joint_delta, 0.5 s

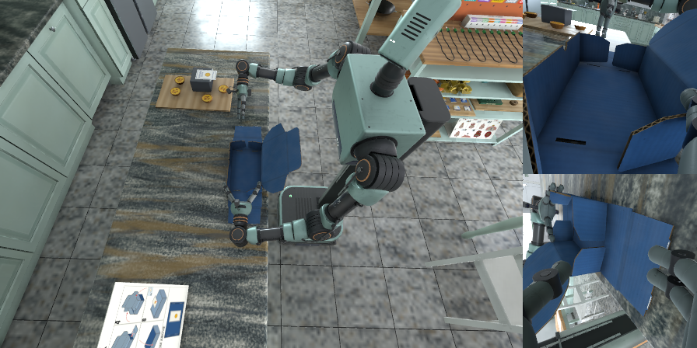R joints 20 32 69 90 -100 76, 498 -279 965, 0 87 -49, 18 -48 -86, 70, tips 0 -44 145, 12 42 146, -12 43 146. L joints 12 13 67 99 -94 -2, 472 111 946, 0 -100 -7, -99 -1 14, 126, tips 0 75 145, 12 -83 143, -12 -85 141. Torso joints 793. Base. Camera 411 539 1910, -2 -45 -89, -100 -2 3

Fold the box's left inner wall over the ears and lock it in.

R513478446463501554501t500500500i500500500m500500500 L498504487501500462500t500498501i500502501m500500500 B500500500
